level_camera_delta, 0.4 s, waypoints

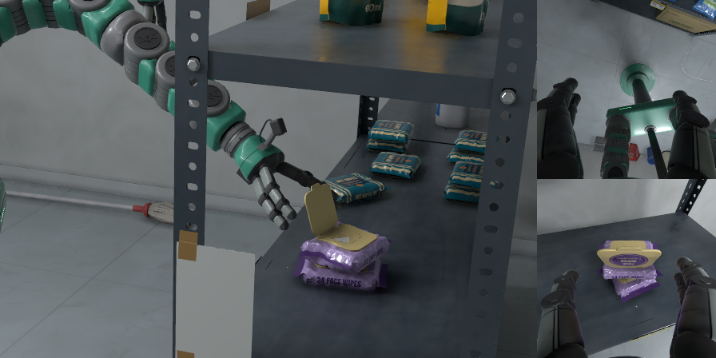R 85 493 1354, 72 51 -46, -52 -4 -85, 126, tips 0 -76 144, 12 75 146, -12 76 146. L -230 335 1850, 0 100 0, -7 0 -100, 126, tips 0 75 145, 12 -74 147, -12 -74 147. Camera 1553, 1 32 95, 100 -4 0

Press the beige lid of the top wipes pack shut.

R509485566509497495500t500500500i500501500m500501500 L500500500500500500500
